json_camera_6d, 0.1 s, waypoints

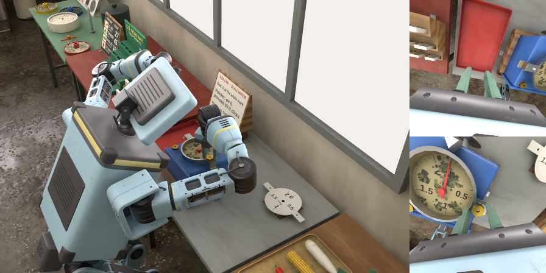R 21 80 1818, 1 78 63, 92 24 -31, 36. L -177 -151 2018, 3 78 62, 49 53 -69, 30. Base. Camera 1397, -2 -78 -62
{"right": {"position": [0.021, 0.080, 1.818], "rotation": [0.391, -0.580, 0.715, 0.920, 0.236, -0.312], "gripper": 0.036}, "left": {"position": [-0.177, -0.151, 2.018], "rotation": [0.869, -0.331, 0.369, 0.494, 0.531, -0.688], "gripper": 0.030}, "base": [0.000, 0.000, 0.000]}

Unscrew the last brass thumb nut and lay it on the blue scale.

{"right": {"position": [0.021, 0.083, 1.819], "rotation": [0.982, -0.120, 0.144, 0.187, 0.613, -0.768], "gripper": 0.036}, "left": {"position": [-0.177, -0.149, 2.019], "rotation": [0.867, -0.327, 0.376, 0.498, 0.527, -0.689], "gripper": 0.030}, "base": [0.000, 0.000, 0.000]}
